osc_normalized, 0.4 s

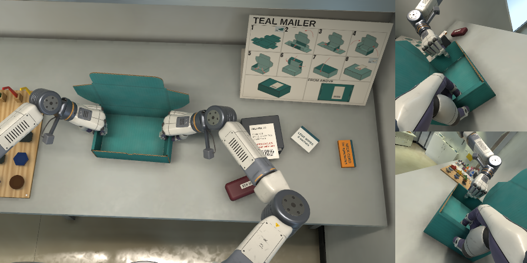R 563 -114 878, 2 25 -97, 5 97 25, 3, tips 16 35 123, 18 60 125, 6 46 62, -10 43 56, -22 42 51. L 576 112 865, 1 -6 -100, 5 100 -6, 0, tips 16 -34 124, 17 -53 123, 7 -46 60, -10 -43 56, -22 -42 51. Base. Camera 104 -216 2201, 34 1 -94, 4 -100 0

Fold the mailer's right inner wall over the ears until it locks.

[0.001, -0.004, -0.096, 0.139, -0.017, 0.007, 1.00, -0.006, -0.060, 0.022, -0.012, 0.054, 0.023, 0.000, 0.000, 0.000, 0.000, 0.000, 0.000, 0.000, 0.000, 0.000, 0.000, 0.000, 0.000, 0.000, 0.000, 0.000, 1.00, 0.000, 0.000, 0.000, 0.000, 0.000, 0.000, 0.000, 0.000, 0.000, 0.000, 0.000, 0.000, 0.000, 0.000, 0.000, 0.000, 0.000, 0.000]
